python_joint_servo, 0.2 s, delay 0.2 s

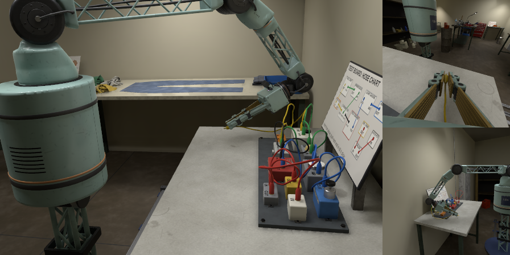R joints 57 82 60 13 99 13, 472 -531 70, -28 84 -47, 95 29 -6, 12. Torso joints 348. Base. Camera -886 -612 501, 93 18 -31, 17 -98 -5
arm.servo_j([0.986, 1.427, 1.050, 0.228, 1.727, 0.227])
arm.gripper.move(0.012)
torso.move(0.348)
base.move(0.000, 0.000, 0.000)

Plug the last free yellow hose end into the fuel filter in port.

arm.servo_j([0.990, 1.211, 1.313, 0.234, 1.473, 0.424])
arm.gripper.move(0.000)
